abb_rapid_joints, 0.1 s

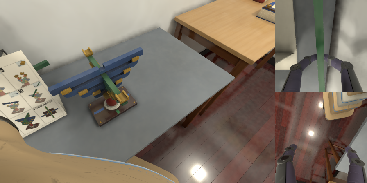R joints 145 49 -127 114 -84 32 68, 339 -363 274, 0 0 -100, 21 98 0, 126, tips 0 -74 146, 0 74 147. L joints 108 80 -121 49 -75 9 -55, 265 731 88, 4 10 -99, 43 90 10, 11, tips 0 13 145, 0 -15 146. Torso joints 462. Base. Head 23 54. Camera 90 30 561, 53 22 -82, 39 -92 0
T_ROB_R: MoveAbsJ [145.3,49.1,-126.5,113.9,-83.8,32.2,67.8], vmax, fine, tool0;
T_ROB_R: g_MoveTo 126.1;
T_ROB_R: Set_thumb [0.0,-74.4,146.1];
T_ROB_R: Set_index [0.0,73.7,146.7];
T_ROB_L: MoveAbsJ [107.5,79.7,-121.2,49.1,-74.6,8.9,-54.9], vmax, fine, tool0;
T_ROB_L: g_MoveTo 11.1;
T_ROB_L: Set_thumb [0.0,12.5,144.8];
T_ROB_L: Set_index [0.0,-15.2,145.8];
Set_torso [462.0];
Set_base [0.0,0.0,0.0];
Set_head [22.8,54.5];

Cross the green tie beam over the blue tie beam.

T_ROB_R: Set_index [0.0,73.6,146.8];
T_ROB_L: MoveAbsJ [109.6,75.9,-118.0,54.2,-79.3,5.7,-48.0], vmax, fine, tool0;
T_ROB_L: g_MoveTo 0.0;
T_ROB_L: Set_thumb [0.0,-14.3,129.2];
T_ROB_L: Set_index [0.0,25.8,118.9];
